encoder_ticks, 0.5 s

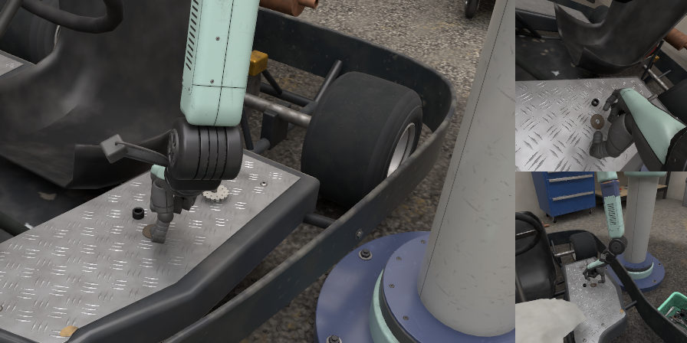R joints 30 112 18 63 62 -46 10, 450 -216 269, 29 1 -96, -29 -95 -9, 27, tips 16 18 107, 16 76 108, 6 44 75, -10 40 66, -22 39 60. Camera 621 459 926, -35 -70 -63, -91 42 3
2389,3323,2250,2768,2748,1522,2157,27,16,18,107,16,76,108,6,44,75,-10,40,66,-22,39,60

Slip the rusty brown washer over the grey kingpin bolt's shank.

2384,3369,2246,2700,2753,1542,2133,28,15,17,107,16,76,108,6,44,75,-10,40,66,-22,39,60
